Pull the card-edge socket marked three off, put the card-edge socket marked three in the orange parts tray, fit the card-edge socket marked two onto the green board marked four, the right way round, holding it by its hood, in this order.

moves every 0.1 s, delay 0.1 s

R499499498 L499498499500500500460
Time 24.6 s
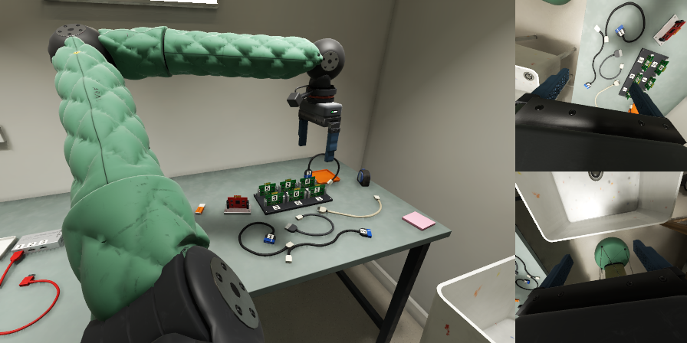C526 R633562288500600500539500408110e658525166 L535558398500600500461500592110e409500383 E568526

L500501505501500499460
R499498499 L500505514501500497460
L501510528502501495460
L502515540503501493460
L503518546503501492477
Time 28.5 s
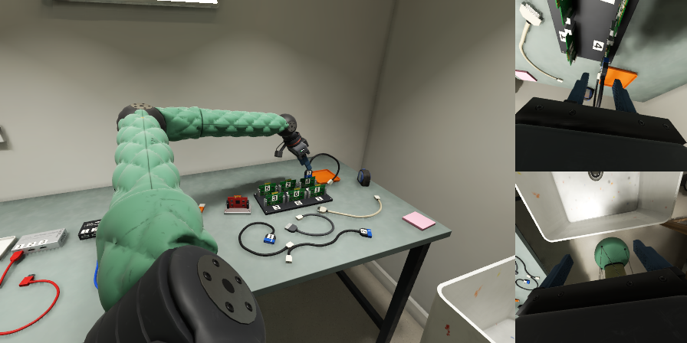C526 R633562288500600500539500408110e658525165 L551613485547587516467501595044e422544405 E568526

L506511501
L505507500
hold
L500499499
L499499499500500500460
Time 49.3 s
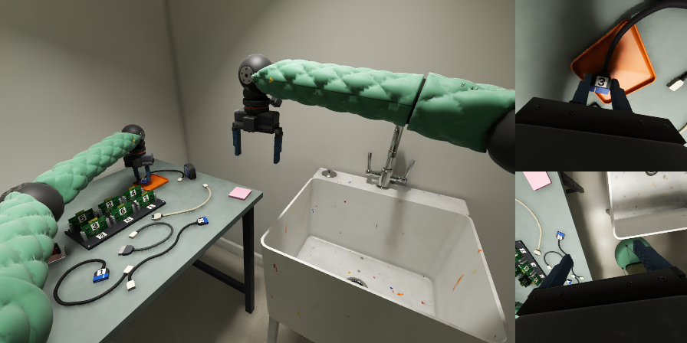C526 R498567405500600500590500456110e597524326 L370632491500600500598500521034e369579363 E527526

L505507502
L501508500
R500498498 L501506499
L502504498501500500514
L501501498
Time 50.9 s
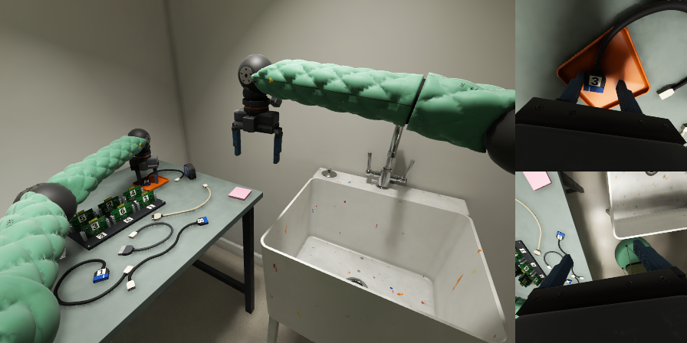C526 R497567405500600500590500455110e597524326 L372637494500600500597500525067e373581365 E527526

L501497498500500500510
L501496498
L500495497
L500492497
L500488498
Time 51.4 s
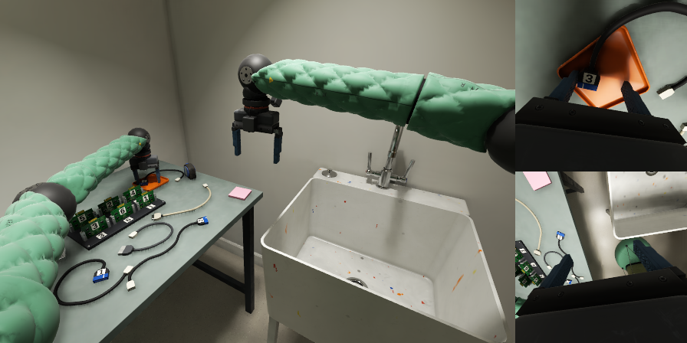C526 R497567405500600500590500455110e597524326 L372637494500600500597500525078e373581365 E527526

L501481499
L501477498
L501478498
L500483498
L500489498
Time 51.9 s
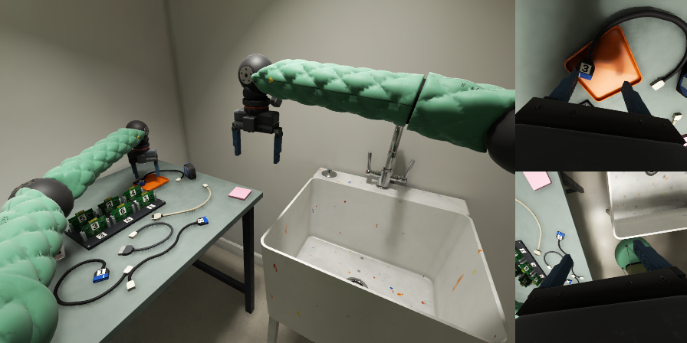C526 R497567405500600500590500455110e597524326 L372628494500600500597500525078e372578365 E527526

hold
hold
hold
L501487498500500500480
L502474497
L505461492502503499500
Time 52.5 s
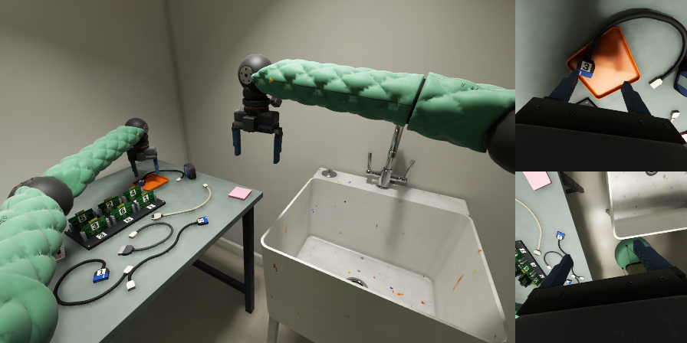C526 R497567405500600500590500456110e597524326 L372625494500600500597500525078e372577365 E527526

L510457485505507498500
L517467474509512496500
L525483466512516494500
L529492461513519492500
L532493457514521492500
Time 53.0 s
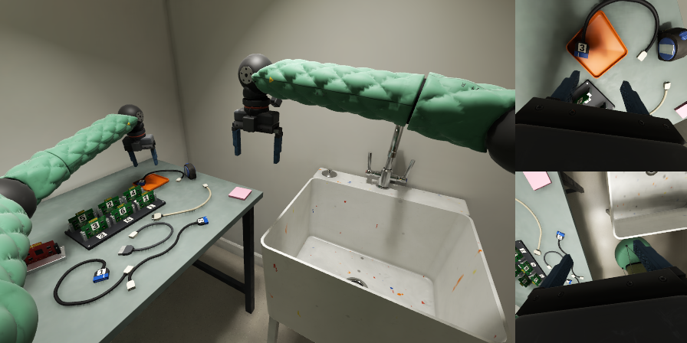C526 R497567405500600500590500455110e597524326 L379610485505599512599494509064e356573353 E527526

L534493455514522492500
L534493455514522491500
L535493454514522491500
L534493454514521491500
L534493454515522491500
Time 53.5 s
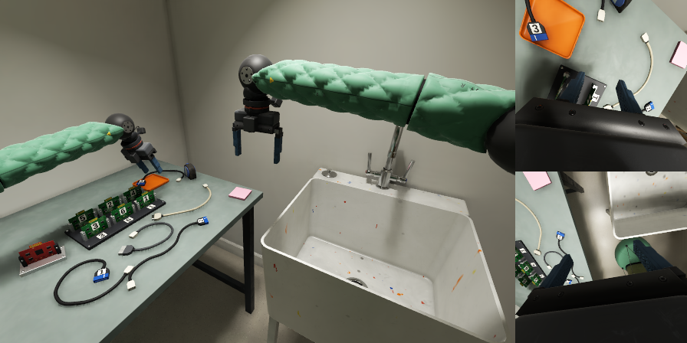C526 R498567406500600500590500456110e597524326 L397607462525592531593485468058e334562327 E527526

R501499499 L534493453515522491500
L535495453514522492500e487478471
L534497455514522492500e490487476
L535504458513521492500
L535511462512519492500
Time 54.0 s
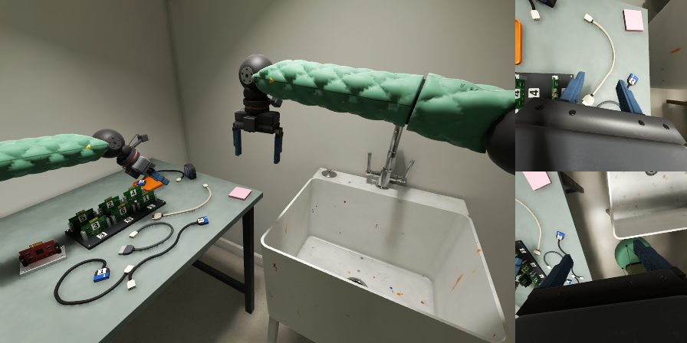C526 R498567406500600500590500456110e597524327 L416605437553575539568489428058e324545305 E527526

L534522468511516494500
L531528476509513495500
L529532481507511496500
L527533484506509496500
L523529487505507497500
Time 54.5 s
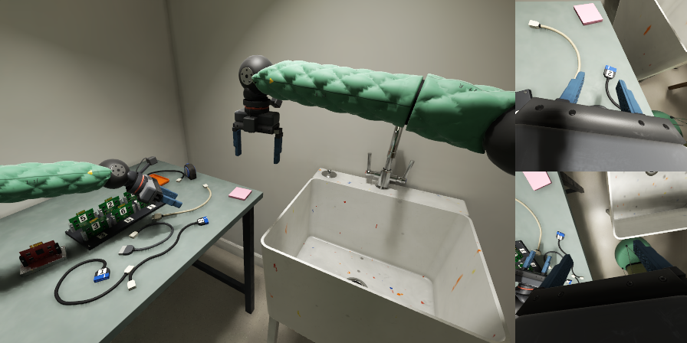C526 R498567406500600500590500456110e597524327 L432617425568564535549497413058e323546305 E527526

L517522490504505498500
L510511493502503499500
R500498498
R500498498 L501499498
hold
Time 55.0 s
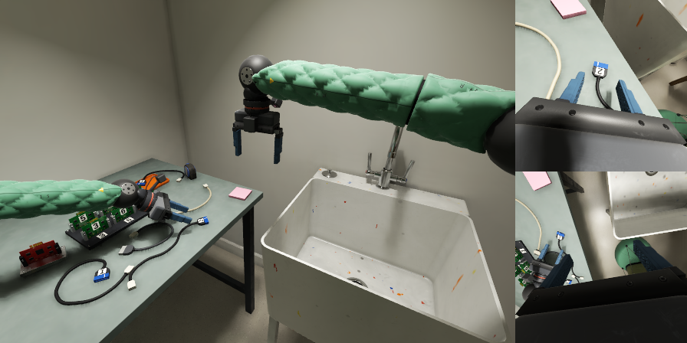C526 R498567406500600500590500455110e597524327 L439627420573560533541500409058e325550309 E527526

hold
hold
L500498500
hold
L501497500
hold
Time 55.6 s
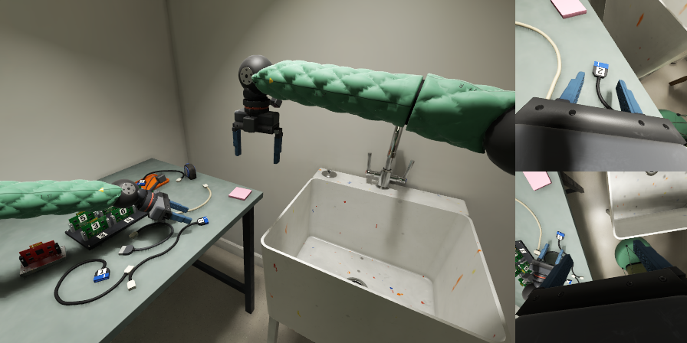C526 R498567406500600500590500455110e597524327 L439627421573560533541500409058e325550309 E527526

hold
hold
L506503501
L512508504500501500500
L518514507
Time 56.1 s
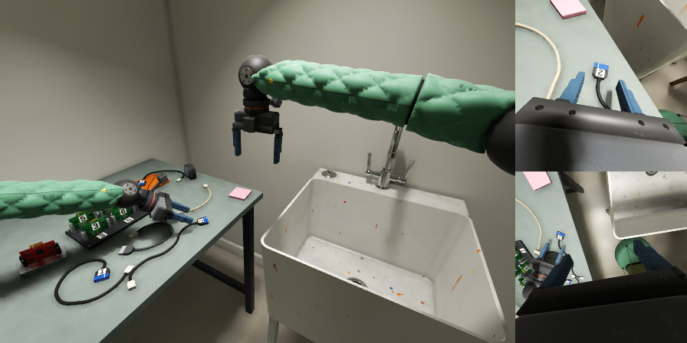C526 R498567406500600500590500456110e597524327 L442629422573560533541500409058e326552312 E527526

L520516508
R501498498 L518514506
R501498498 L513509503
L508505501
L506503501
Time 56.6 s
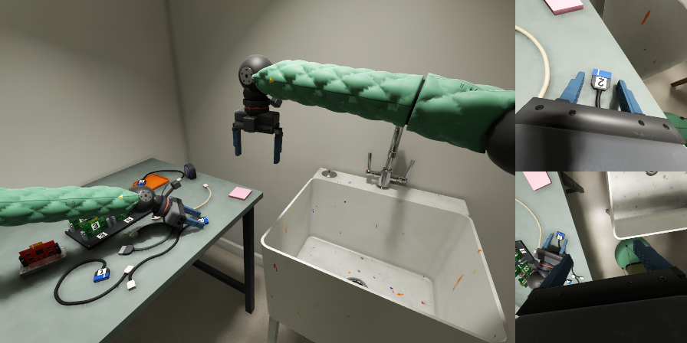C526 R498567406500600500590500455110e597524327 L449636425573560532541500409058e329558319 E527526

hold
hold
R500499499
hold
L502500499500501500460
L502500499500501500460
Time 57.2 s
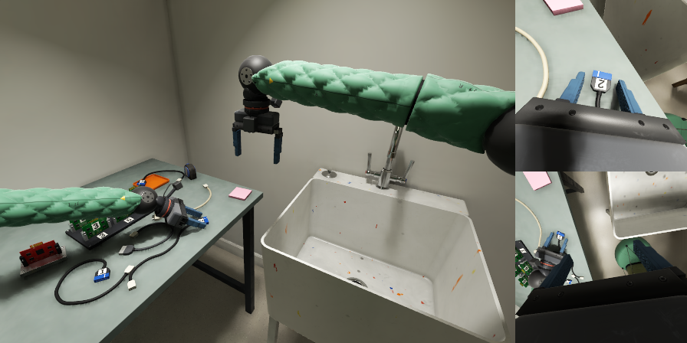C526 R498567406500600500590500455110e597524327 L449636426573560533541500409058e329559319 E527526

L503500499500500500460
L503500499500500500460
R501498498 L502500498500500500490
L502500498500500500490
L502500498500500500490
hold
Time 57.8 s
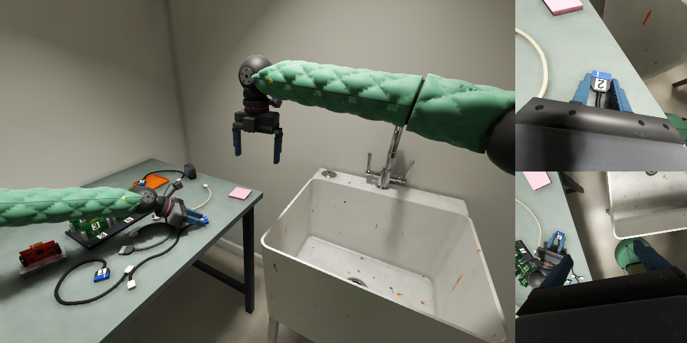C526 R498567406500600500590500456110e597524327 L450636426573560533541500409034e329559319 E527526

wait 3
L501493499
L501485498499500500500
L499470497496496501500
L497458495491492501500
L495451492485487501500
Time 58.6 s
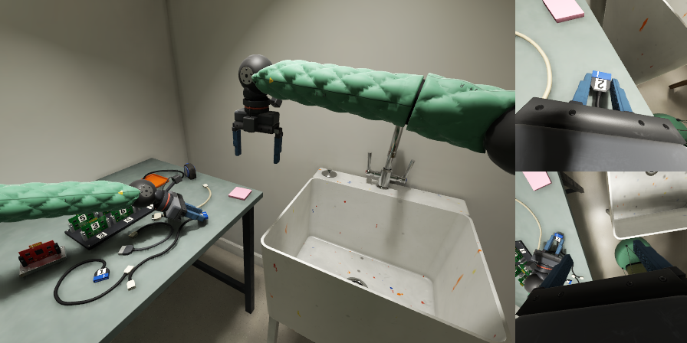C526 R498567406500600500590500455110e597524326 L449626425571563533546494411034e328555316 E527526

L494448491481483501500
R501499499 L493446490479481502500
L493447490478480502500e499500499
L492449490478480502500e501504503
L490450492478480501500
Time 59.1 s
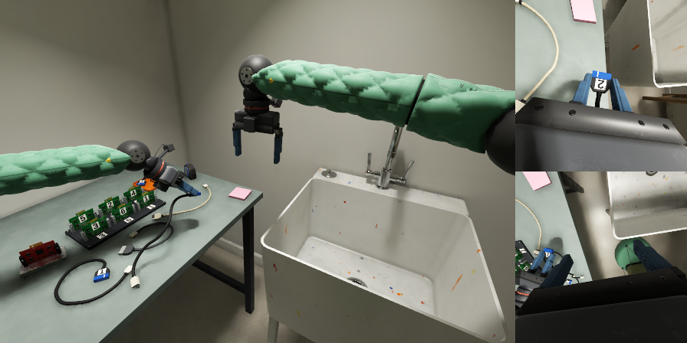C526 R498567406500600500590500456110e597524327 L445599420559576529572467439034e326551312 E527526

L485455495478480501500
L480460499477481501500
L473467505477481502500
L467473510478481502500
L460481516478480502500
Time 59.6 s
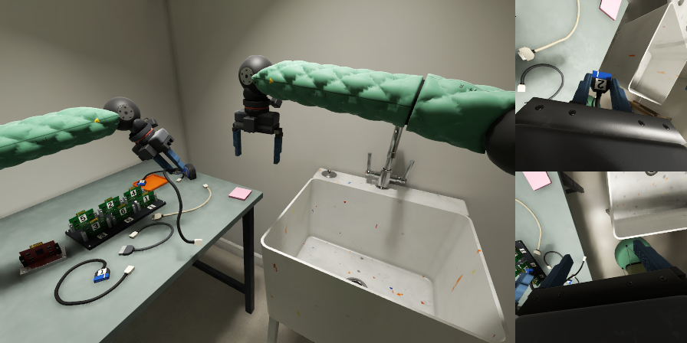C526 R498567406500600500590500456110e597524327 L434582421550585517586454480034e327552314 E527526

L456487520478480501500
R500498498 L454492522479482501500
L454496523480483502500
L453501525480482502500
L454505526480482502500
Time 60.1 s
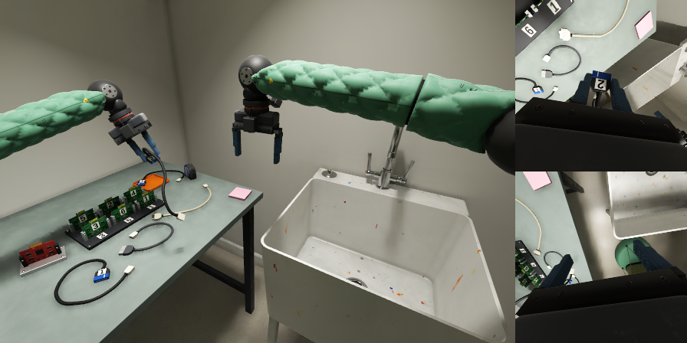C526 R498567406500600500590500455110e597524327 L408577434545589497585458533034e331556322 E527526

L457510525481483501500
L459515525482484501500
L462521525483484502500
L464525525483485502500
L465529525483485502500e528520537
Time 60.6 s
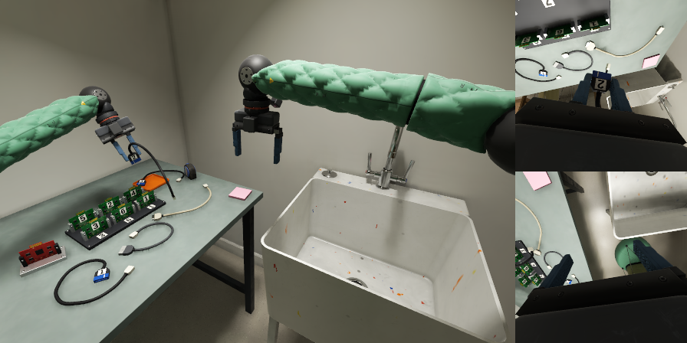C526 R498567406500600500590500455110e597524326 L386586447547586481570477568034e339564334 E527526

L467531524484486501500e530518537
L474532520487488501500
L481534514489490501500
L489535507492493501500
L494534502495495501500
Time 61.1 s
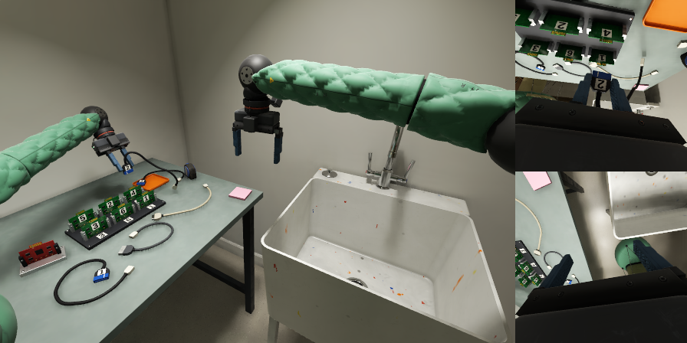C526 R498567405500600500590500455110e597524326 L373602456551581471555495584034e347569344 E527526

L497527500497496501500
L497519500
L499510499499499500500
hold
hold
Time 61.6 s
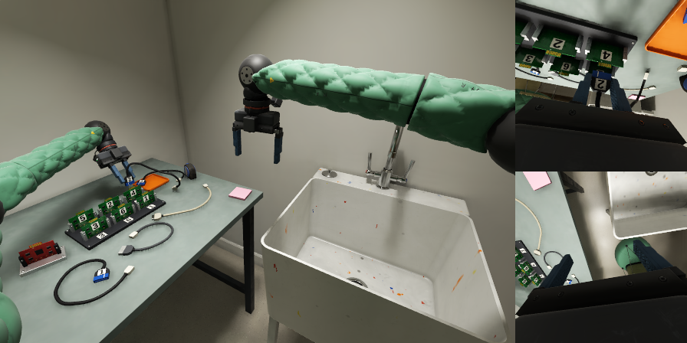C526 R498567405500600500590500455110e597524326 L372614457552580470551500586034e349573346 E527526

hold
hold
hold
hold
L500497497
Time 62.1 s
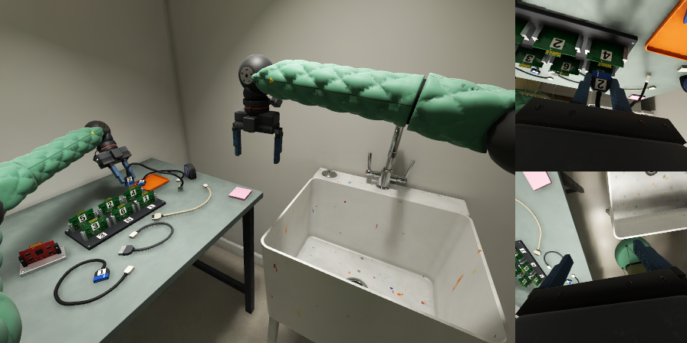C526 R498567405500600500590500455110e597524326 L372614457552580470551500586034e349573346 E527526

hold
hold
hold
L501501500
L501504501
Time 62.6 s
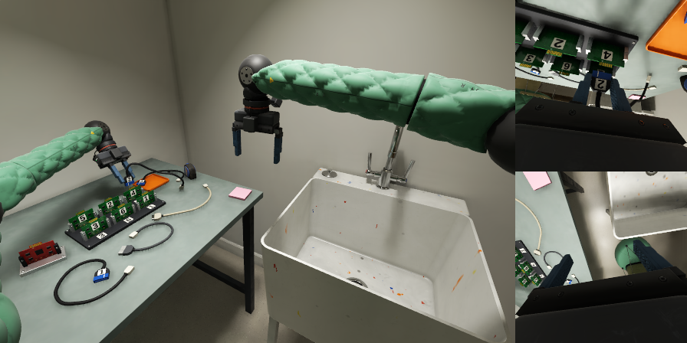C526 R498567405500600500590500456110e597524326 L372613457552580470551500586034e349573345 E527526

L501505501
L501504500
hold
hold
hold
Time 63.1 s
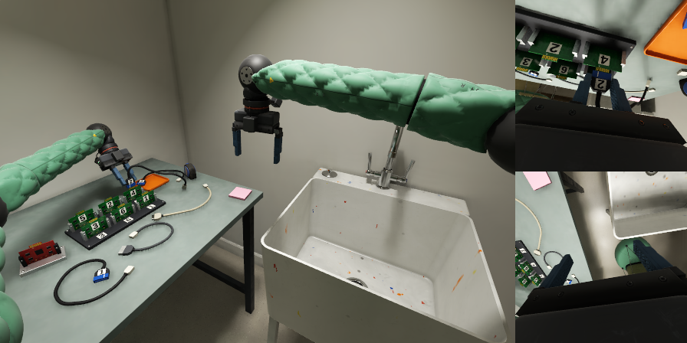C526 R498567405500600500590500456110e597524326 L372616458551580470551500586034e350574346 E527526

hold
L501499499
L501501499
L500502498
L500501498
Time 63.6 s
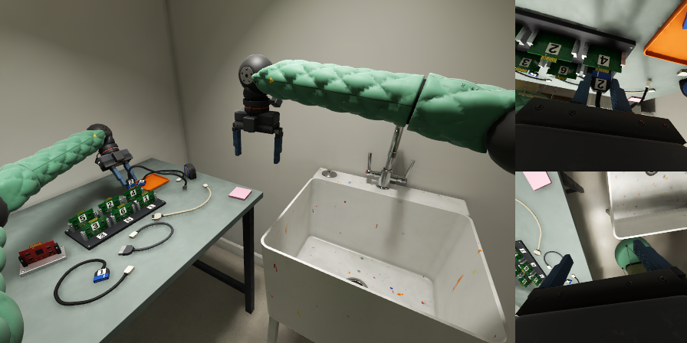C526 R498567405500600500590500455110e597524326 L372617458551580469551500586034e350574347 E527526

L500501498
L500502498
hold
hold
L501503498
L501505498
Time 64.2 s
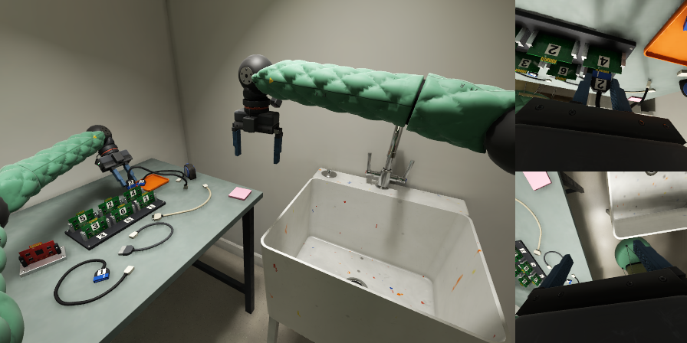C526 R498567406500600500590500456110e597524327 L372618458552580470551500586034e350575347 E527526

L501506498
L501507498
L501507498
L501508498
hold
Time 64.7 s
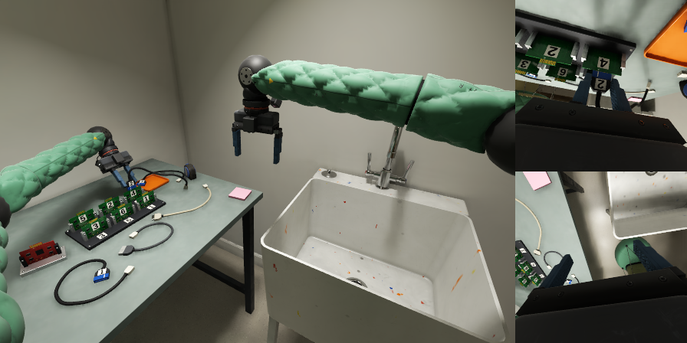C526 R497567406500600500590500456110e596524327 L372619459553579470550500586034e350575348 E527526

hold
L501506498
L502508498
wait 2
L501502498
L500497498
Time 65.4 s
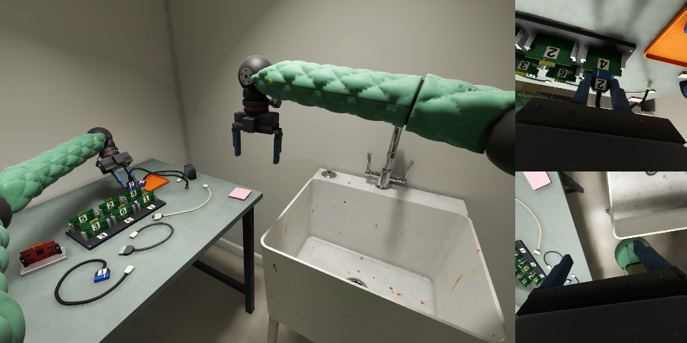C526 R497567406500600500590500455110e596524327 L372619459553579470551499586034e350575348 E527526

L500495498
hold
L500495498501499501500
hold
hold
